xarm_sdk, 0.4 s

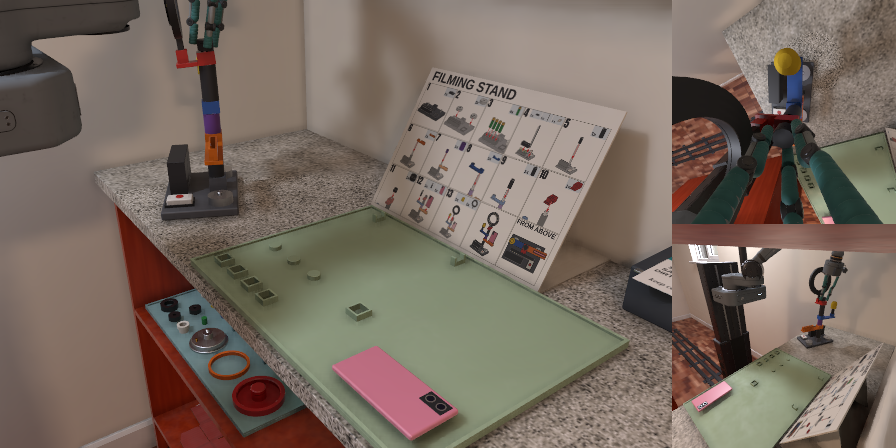R 487 327 1206, -20 3 -98, 93 31 -19, 31. Camera -2 -810 1386, 52 74 -43, 82 -57 -1
arm.set_servo_cartesian([487.1, 327.0, 1206.3, -169.2, -5.0, 107.2])
arm.set_gripper_position(204)

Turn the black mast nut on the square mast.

arm.set_servo_cartesian([487.2, 324.9, 1211.3, -169.3, -5.0, 108.0])
arm.set_gripper_position(150)
